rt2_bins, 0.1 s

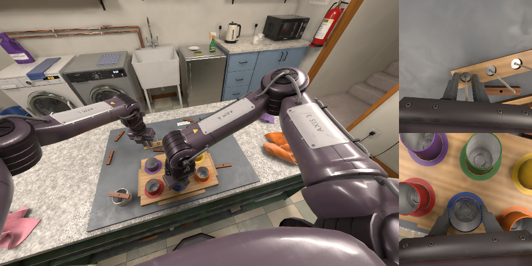R 385 -1 52, 24 10 -97, 35 -94 0, 54. L 630 127 34, 12 -4 -99, -34 -94 0, 24. Base. Camera 134 -21 599, 65 -18 -74, -26 -96 0

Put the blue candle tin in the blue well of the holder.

0 128 128 128 128 127 128 101 128 128 128 128 128 128 255 128 128 128
